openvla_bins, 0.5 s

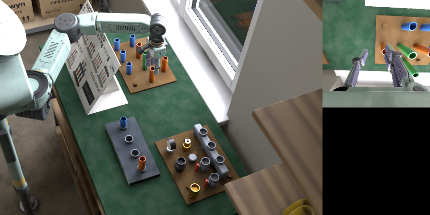R -34 -176 2082, -9 61 79, -43 -74 52, 46. Base. Camera 2431, 8 -61 -79

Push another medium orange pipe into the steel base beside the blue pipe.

127 111 145 128 135 135 97 128 128 128
